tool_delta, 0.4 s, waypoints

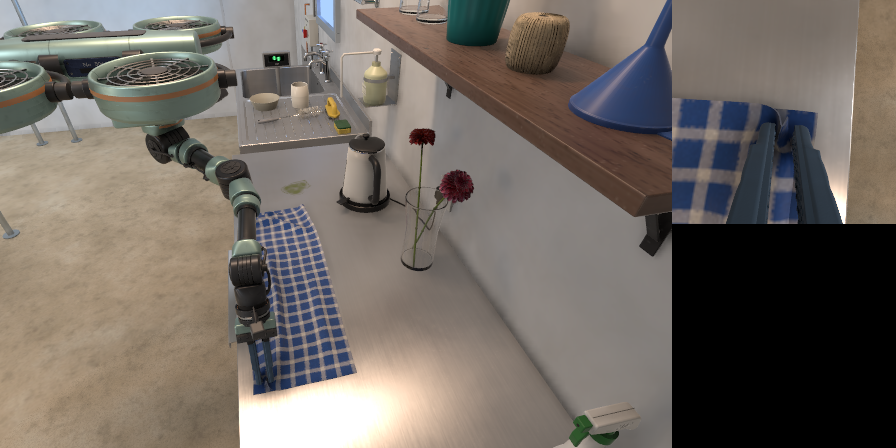R -156 763 459, 9 91 -39, -98 1 -22, 14. Camera 784, 0 61 79, 100 1 0

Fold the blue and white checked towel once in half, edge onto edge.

R509514489500500500510
